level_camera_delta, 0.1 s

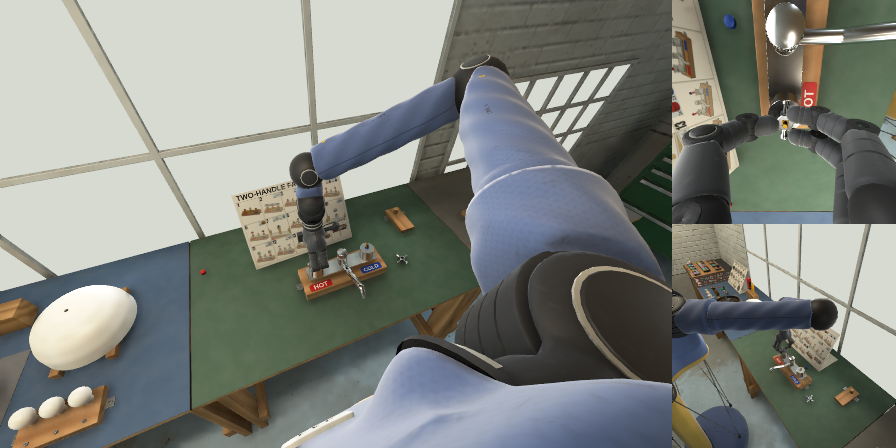R -71 721 531, -1 100 0, 32 0 -95, 9, tips 0 -17 159, 15 12 160, -15 16 161. Base. Camera 848, 0 71 70, 100 0 0

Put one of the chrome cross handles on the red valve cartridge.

R500499500500500500491t500504498i500500500m500494497 B500500500
